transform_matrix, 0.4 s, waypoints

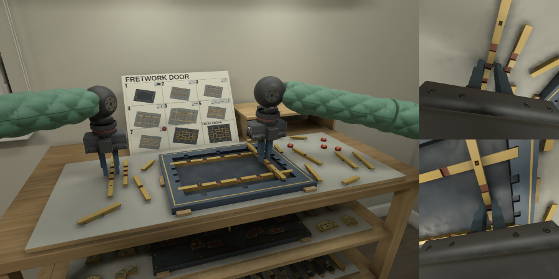R 711 -116 48, 0 0 -100, -1 -100 0, 11. L 794 344 35, 0 0 -100, 1 -100 0, 22. Base. Camera 65 253 416, 88 -26 -39, -29 -96 -1
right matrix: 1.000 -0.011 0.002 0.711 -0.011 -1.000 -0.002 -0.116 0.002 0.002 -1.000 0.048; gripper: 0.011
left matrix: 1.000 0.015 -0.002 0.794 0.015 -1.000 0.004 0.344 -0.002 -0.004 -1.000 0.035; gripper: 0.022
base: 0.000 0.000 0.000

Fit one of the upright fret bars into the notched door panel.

right matrix: 1.000 -0.011 0.003 0.711 -0.011 -1.000 -0.002 -0.115 0.003 0.002 -1.000 0.036; gripper: 0.000
left matrix: 1.000 0.002 0.001 0.794 0.002 -1.000 -0.002 0.343 0.001 0.002 -1.000 0.029
